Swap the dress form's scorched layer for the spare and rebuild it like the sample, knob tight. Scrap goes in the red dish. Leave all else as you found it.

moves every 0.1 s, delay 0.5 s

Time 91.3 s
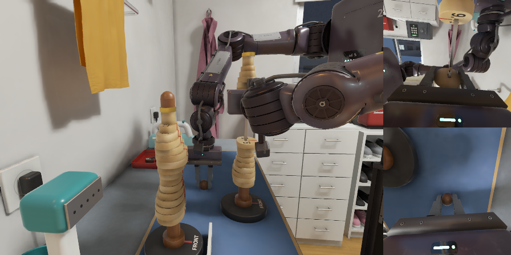C512 R508584406500600500401500512025e545468461 L535512383510500599401500510054e606480280

L502514501
R509500501 L502514500
R509497501 L502515500
R508490501 L502515500
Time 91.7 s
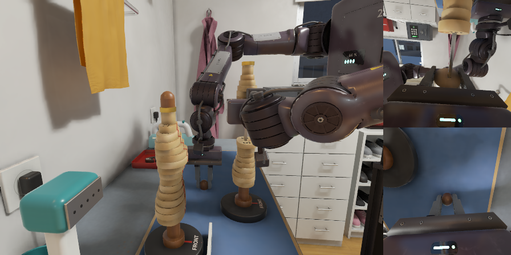C512 R508584406500600500401500512025e545468461 L535516383510500599401500510054e605482281

R509482501 L502515501
R512470500 L502514501
R516461498 L502513500
R519454497 L503510500
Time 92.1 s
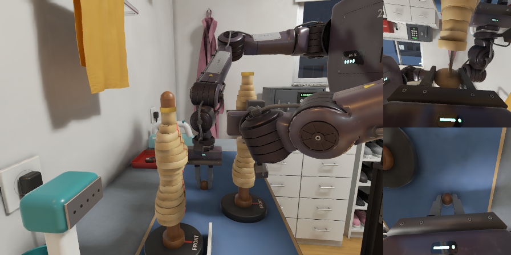C512 R508584406500600500401500512025e545468461 L535522383510500599401500510054e604485282

R521451496501499499500 L502507500
R522450494 L502506500
R523450493e501479484 L502505501
R522450491e502478484 L502503500
